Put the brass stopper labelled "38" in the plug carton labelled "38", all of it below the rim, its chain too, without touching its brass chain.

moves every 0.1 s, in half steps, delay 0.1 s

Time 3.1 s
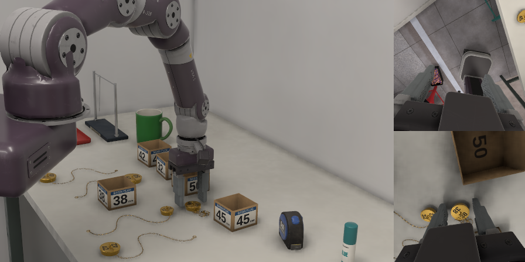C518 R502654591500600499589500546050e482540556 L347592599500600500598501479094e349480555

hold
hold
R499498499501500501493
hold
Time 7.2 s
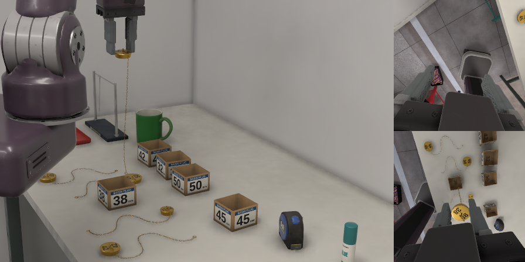C518 R459567602495599510587499549036e452479534 L346592599500600500598501479094e349480555

R470498507500500503500
R483498503
R493498499
hold
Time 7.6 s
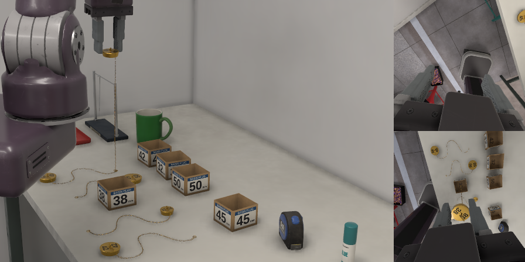C518 R455567603494599510587500549036e450479535 L346592599500600500598500479094e349480555

hold
hold
hold
hold
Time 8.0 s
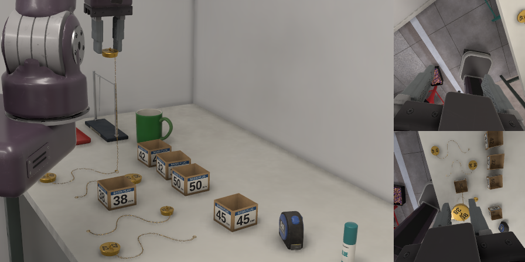C518 R455567603494599510587500549036e450479535 L346592599500600500598500479094e349480555

hold
hold
hold
hold
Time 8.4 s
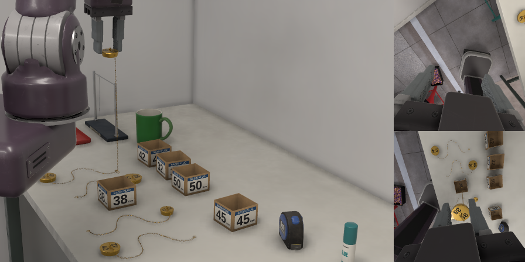C518 R455567603494599510587500549036e450479535 L346592599500600500598500479094e349480555

hold
R501506499
R501518499
R500536497
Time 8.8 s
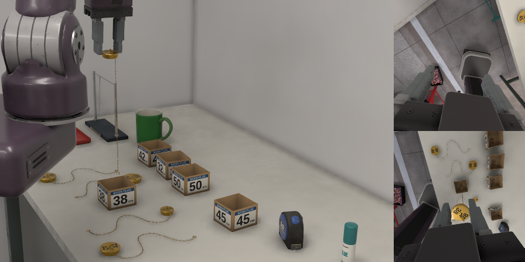C518 R455569603494599510587500549036e451480536 L346592599500600500598500479094e349480555

R500554497
R500572497
R500588497
R501596496500500500500
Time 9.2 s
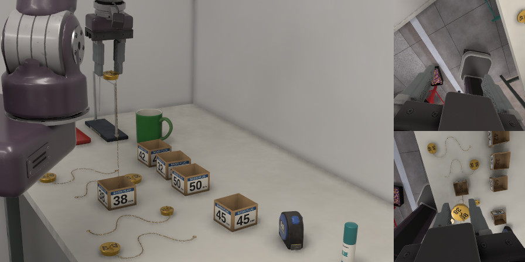C518 R455585603494599509587501549036e451486542 L346592599500600500598500479094e349480555

R501598496499500499500
R503598494497500497500
R503600492497500497500
R504600487496500496500
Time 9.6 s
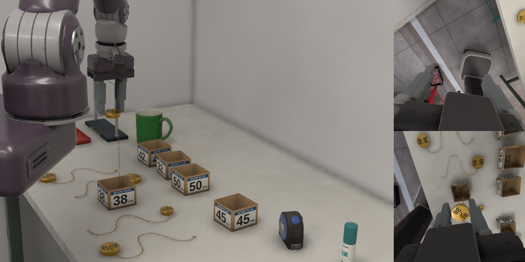C518 R455608602495600506587501549036e452499551 L346592599500600500598500479094e349480555

R507598487496500496500
R506596486496500496500
R507588487496500496500
R506574489496500496500
